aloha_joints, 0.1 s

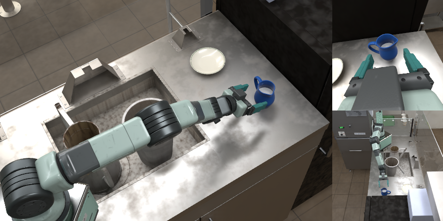R joints 54 79 24 69 7 -29 -31, 597 -537 93, 69 -58 -44, -65 -76 0, 87. Camera -336 -557 1385, 52 20 -83, 25 -97 -8
[0.937, 1.372, 0.424, 1.198, 0.120, -0.511, -0.539, 0.93]

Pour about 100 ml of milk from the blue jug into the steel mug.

[0.946, 1.394, 0.441, 1.162, 0.081, -0.483, -0.529, 0.93]
